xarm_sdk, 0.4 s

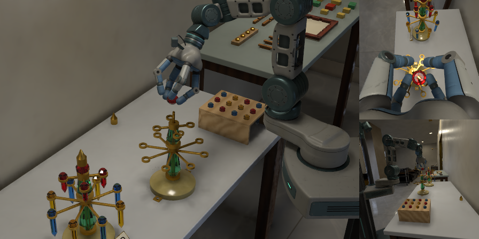R 523 -86 331, 42 52 -75, 22 -85 -47, 44, tips 0 -28 155, 25 0 154, 0 35 157, -35 0 157. Base. Camera 561 1347 1142, -4 -85 -53, -100 4 2
arm.set_servo_cartesian([522.8, -85.9, 331.4, -147.9, -28.3, -1.8])
arm.set_gripper_position(232)
arm.move_thumb(0.0, -28.3, 154.8)
arm.move_index(25.3, 0.0, 153.8)
arm.move_middle(0.0, 34.5, 156.7)
arm.move_ring(-34.5, 0.0, 156.5)
base.move(0.0, 0.0, 0.0)

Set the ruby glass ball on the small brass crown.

arm.set_servo_cartesian([521.3, -65.9, 328.3, -147.9, -28.3, -1.8])
arm.set_gripper_position(154)
arm.move_thumb(0.0, -28.1, 154.8)
arm.move_index(25.0, 0.0, 153.7)
arm.move_middle(0.0, 25.7, 154.1)
arm.move_ring(-25.8, 0.0, 154.0)
